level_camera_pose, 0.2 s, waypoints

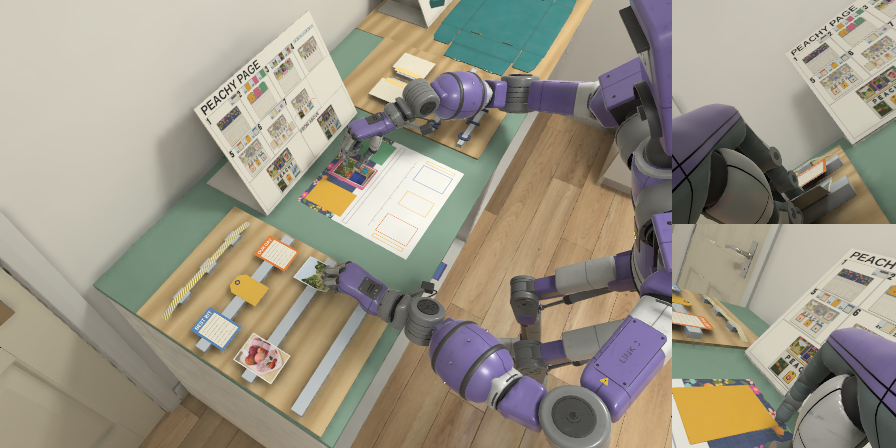R 40 893 803, -35 89 -28, -90 -41 -17, 10, tips 15 29 124, 15 63 126, 6 44 75, -10 40 66. L -7 912 491, -60 71 37, 61 71 -37, 0, tips 15 -39 125, 24 -52 126, 6 -53 126, -10 -41 66. Base. Camera 947, 0 82 57, 100 0 0
R510723451465589472410459483010t500500500i500500500m500500500r500500500 L498728373440571537561571463000t500500500i500500500m500500500r500500500 B500500500

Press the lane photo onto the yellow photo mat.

R505721451464589472410459484009t500501500i500501500 L498724373440571537561571463000t501493498i500502499m500500499r500500497 B501500500
